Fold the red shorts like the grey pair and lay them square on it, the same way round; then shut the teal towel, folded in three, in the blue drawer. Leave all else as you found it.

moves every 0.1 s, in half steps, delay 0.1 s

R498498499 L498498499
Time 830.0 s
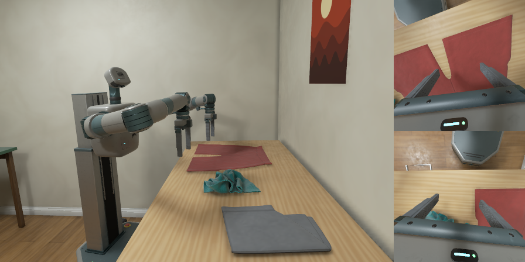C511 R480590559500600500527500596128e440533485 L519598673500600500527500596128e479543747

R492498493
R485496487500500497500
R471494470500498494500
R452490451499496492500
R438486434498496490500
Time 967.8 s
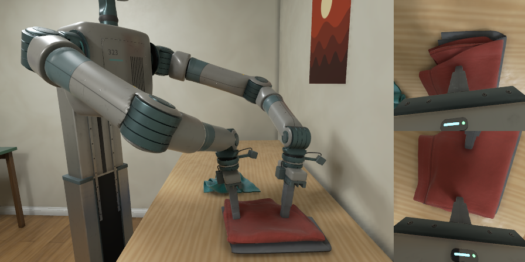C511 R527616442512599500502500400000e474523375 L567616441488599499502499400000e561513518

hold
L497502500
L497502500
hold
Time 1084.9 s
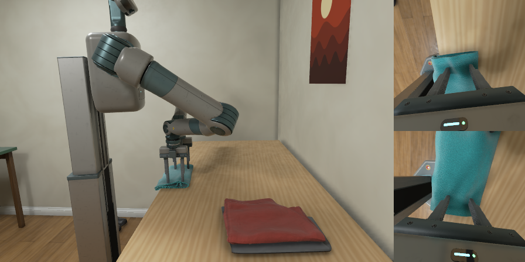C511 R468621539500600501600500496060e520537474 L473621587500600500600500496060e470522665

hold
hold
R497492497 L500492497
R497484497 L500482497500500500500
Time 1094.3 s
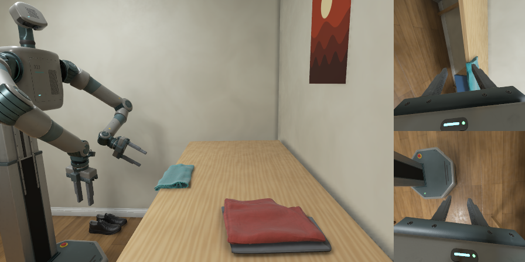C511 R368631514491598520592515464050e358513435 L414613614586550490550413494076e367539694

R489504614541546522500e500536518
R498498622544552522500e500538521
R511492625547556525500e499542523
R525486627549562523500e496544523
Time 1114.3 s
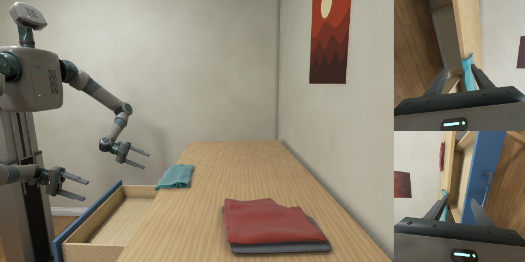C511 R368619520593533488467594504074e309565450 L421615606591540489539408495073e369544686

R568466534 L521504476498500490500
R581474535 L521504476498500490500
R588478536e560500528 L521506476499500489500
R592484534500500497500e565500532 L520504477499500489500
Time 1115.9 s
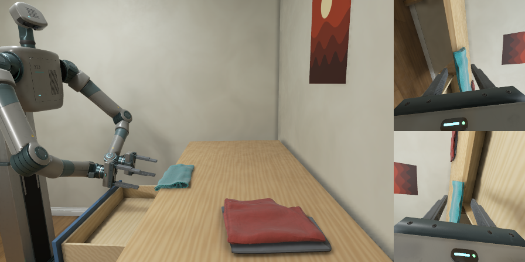C511 R425618542597520487481598502074e339568476 L437620590597519488519402498073e372555666

R547516501500498497500e526492522 L513502490500500497500
R533512499 L509500492
R520508498 L507500495
R510502501
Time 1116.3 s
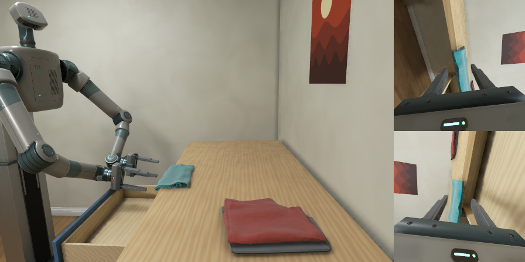C511 R433621542598518488482598502074e343567480 L439621589598518488517402498073e372556663

hold
hold
R498498499
hold
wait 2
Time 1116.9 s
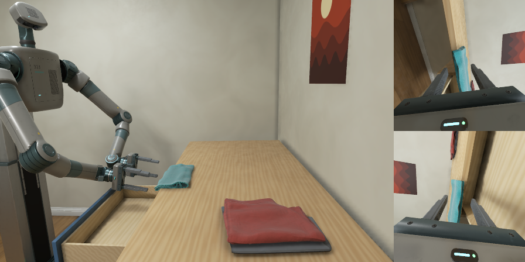C511 R434621542598518488482598502074e344567481 L439621589598518488517402498073e372556663

hold
L497498500
L496498499
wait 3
R503498500 L504498498
R510496498501500498500 L511500499
R521496497500500497500 L524500497500500497500e512496486
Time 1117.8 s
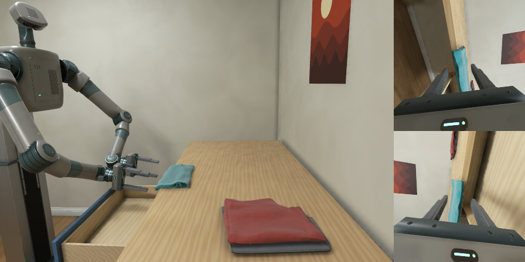C511 R434621542598518488482598502074e344567481 L439621589598518488517402498073e372556663

R531494495501500496500 L532502496e514496483
R535496496 L536502494500500497500e515496479
R538496496500500497500 L536502494500500497500
R536496494500500497500 L538500496
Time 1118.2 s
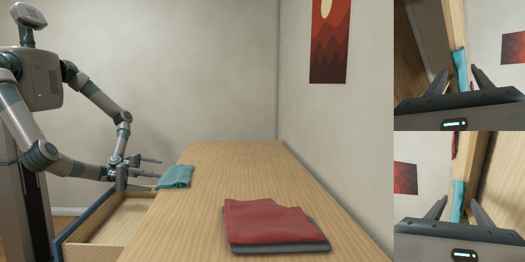C511 R439621542598516488484599502074e346566482 L444621588598516488516401498073e374555661

R538496496500500497500 L539500497500500497500
R538496496 L539498494
R536498494500500497500 L538498493500500497500
R531498495 L531498495
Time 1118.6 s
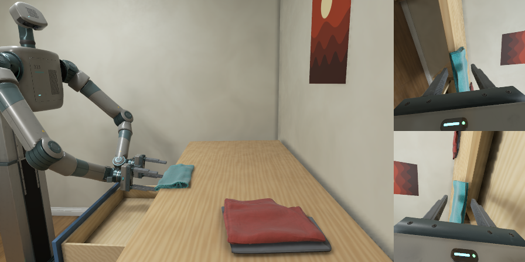C511 R446620541598515488486599502074e348565484 L451622587598515488514401498073e376555658

R521498494 L523498498
R511498499 L511498499
hold
hold
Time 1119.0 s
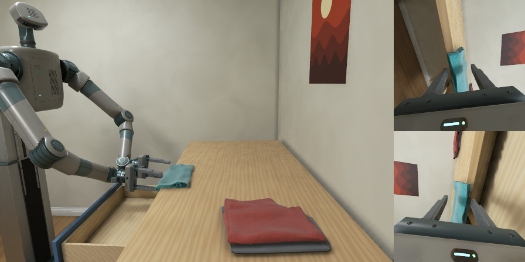C511 R450620540598514488486599502074e350564486 L456622587598514488514401499073e377555656

hold
R497496497 L497494500
R496492499 L497490500
R496488499 L496486502
R494486500 L494484500
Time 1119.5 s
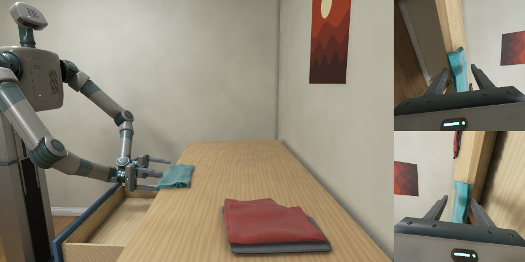C511 R450620540598514488486599502074e350564486 L456621587598514488514401498073e377555656

R496486499 L494484500
R496486499 L494482500e509490505
R496488499 L496484499
R496488499 L496486499
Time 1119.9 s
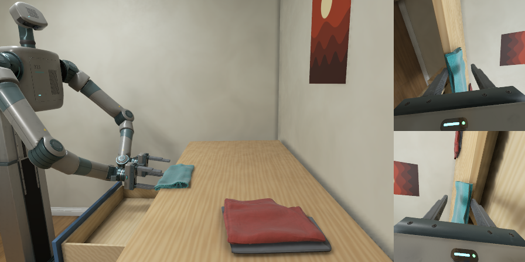C511 R450618541598514488486599502074e350564485 L455619587598514488514401499073e377554658

hold
hold
hold
hold
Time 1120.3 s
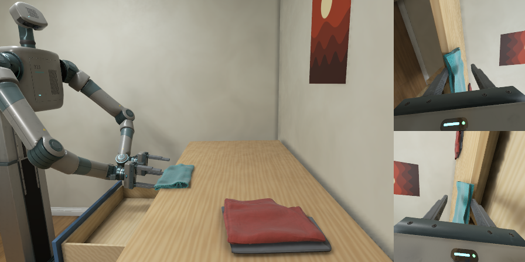C511 R450617540598514488486599502074e350563484 L455618587598514488514401498073e378553658

R500500500500500500460 L498500499500500500460
R500504500500500500460e509496508 L498502499500500500460
R500506500500500500460 L498504499500500500460
R500508500498500499462 L497506500500500500467
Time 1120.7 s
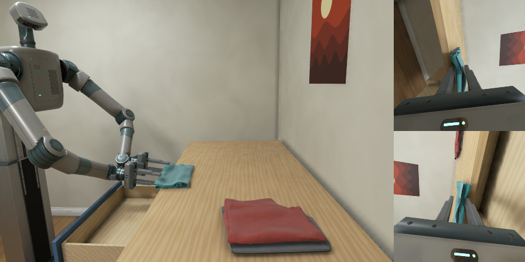C511 R450618541598514488486599502034e350563484 L455618587598514488514401499033e378553658

R500510500 L497508500
R498510499 L497508500
R498508499 L498506499
R498506499 L498504499
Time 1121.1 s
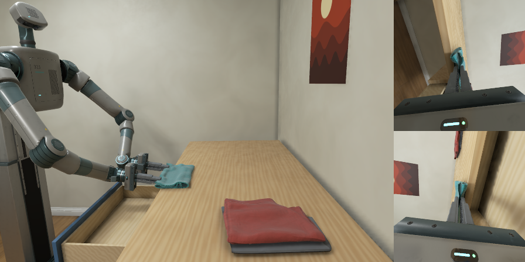C511 R450619541598513488487599501007e351563485 L455620587598514488514401498007e378554657

R500504500
hold
hold
hold
R497496500499500502500
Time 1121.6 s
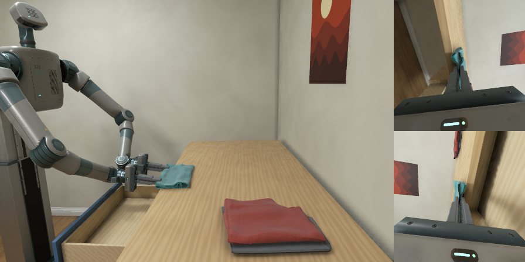C511 R450620541598513488487599501007e351564486 L455620587598514488514401498007e377554657

R497494500500500503500 L500494500502500501500
R498490499500500506500 L500490500502500504500
R500484500501500508500 L500484500502500507500
R501480498501500511500 L501480498501500511500
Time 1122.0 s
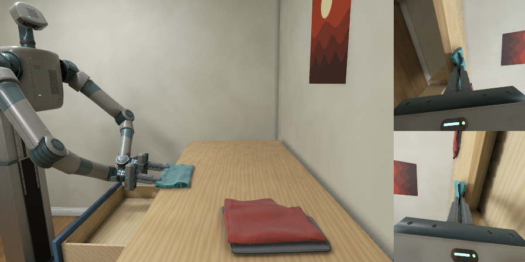C511 R450620541598516488484599501007e351563485 L455620587598516488516401498007e378553658

R501474498501500514500 L501474498501500514500
R501470496503500518500 L503470497503500518500
R501466496503500521500 L503464497503500521500
R504460495503500524500 L504458495503500524500e532452525
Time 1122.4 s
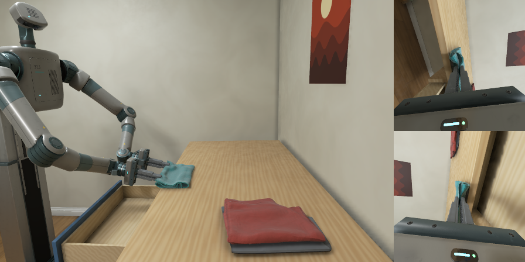C511 R451616541596525488476597502007e352561481 L456615587596524489524403497007e380549661

R504456495503500527500 L504454495503500527500e534446524
R505452494504500530500 L504452493502500528500e537442521
R507450492504500530500 L504452493504500530500
R507450492504500530500 L505450491504500530500
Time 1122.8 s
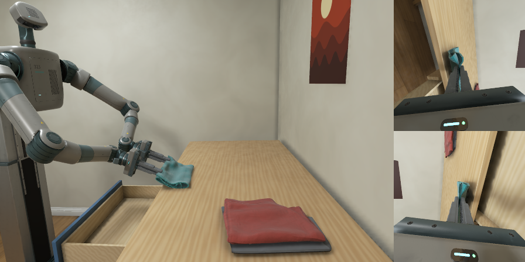C511 R452608540591539489461592504007e356555475 L457608586591539489539408495007e385541666

R506450490504500530500 L508448488504500530500
R508448488504500530500 L509448487504500530500
R507448485504500530500e541444477 L507450485504500530500
R506450484504500530500 L504450483504500530500
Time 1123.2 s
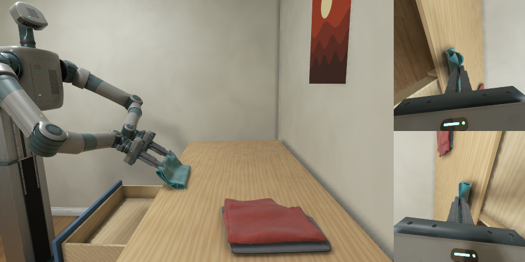C511 R453600538583555490446584506007e361548470 L458600584584554490554416493006e391531668

R504450483504500530500 L501450480504500530500
R498450475504500530500 L496448470504500530500e539438479
R494446464504502530500 L491448461504500530500e541438467
R487446447504500530500 L487446444504500530500
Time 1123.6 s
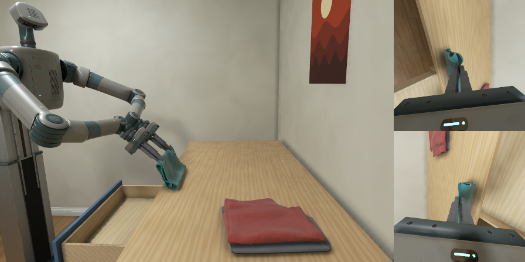C511 R454592534573568491432573508006e367538465 L459591580573567491567426492006e397522667

R482448435504500530500 L482450432504500530500
R477458422504500530500 L477458422504500530500
R474468420504500530500 L474470420505500528500
R470482419503500524500 L468486420503500524500
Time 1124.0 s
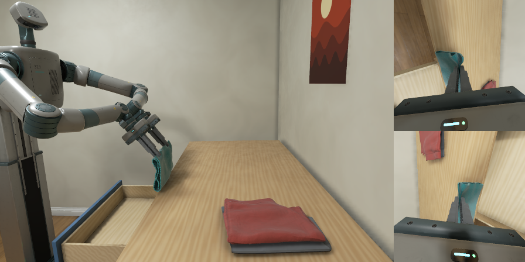C511 R451584523560579493421561509006e368529456 L456584569561579493578439490006e404513658

R466492423503500518500 L464494422503500518500
R457502424501500514500 L457502424501500514500e513502424
R453504423501500511500 L452504424501500511500e510504424
R450506423501500511500 L450506426501500511500
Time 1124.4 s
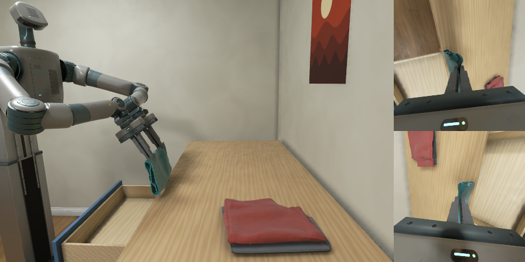C511 R446583510552585494415552510006e363523445 L451583555552585494584447489006e407512644

R452508424501502511500 L452508427501500511500
R458510429501500511500 L459510428501500511500
R465514430501500511500e463480457 L466516432501500511500
R472528434501500511500e466484463 L472530434501500511500
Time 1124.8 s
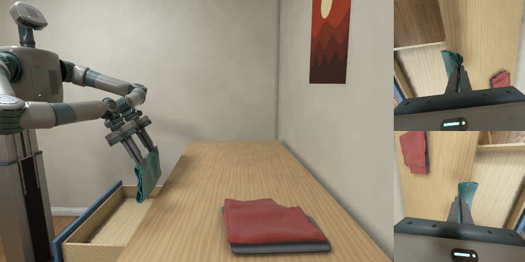C511 R438585497546588494412547511006e355521435 L443585542547588495587453489006e408513632

R477542435501500511500 L475546437499500510500
R480560443 L482560445501500508500
R484568454501500508500 L485568456499500507500
R491568471 L492568472500500506500
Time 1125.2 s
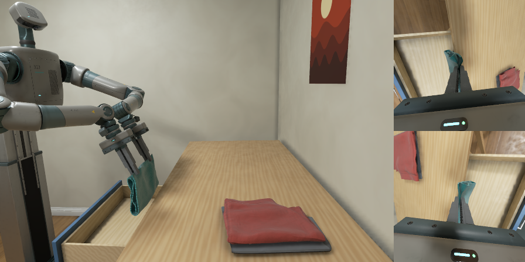C511 R434593486541591495410542511006e348519429 L440593531542591496590458489006e406518620

R497564485500500506500 L496564486
R502556494 L501556496500500503500
R501550498 L503550500
R503540500 L503542500e490514487
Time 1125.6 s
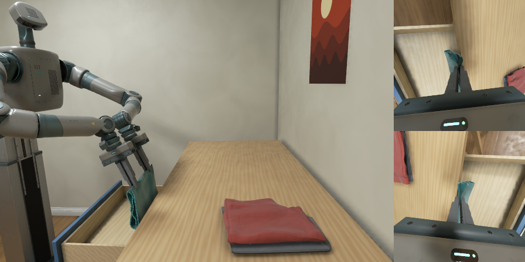C511 R434604482539592495409539511006e346523430 L439604528540592496591460489006e403524614

R501534498 L501534498499502502500
R501524498499500502500 L503522500
R500514500 L502514501500500503500
R500504503
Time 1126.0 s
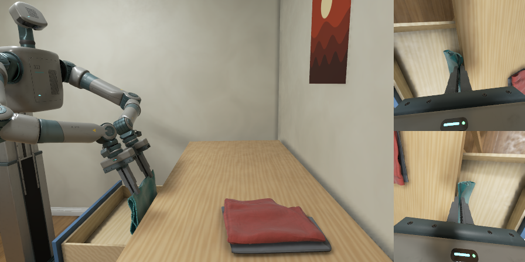C511 R435610482539592495408539511006e346526431 L440610528539592495591460488006e402526613

hold
hold
hold
hold
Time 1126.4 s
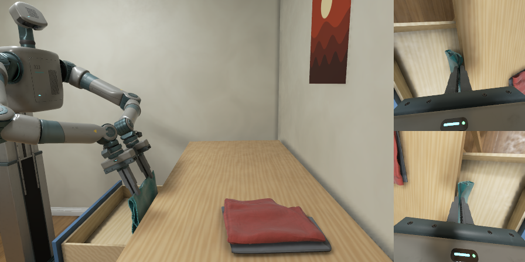C511 R435610482538592495408539511006e347526432 L440611528539592496591461489006e401527612

L497498503
R497496503 L496498505
hold
hold
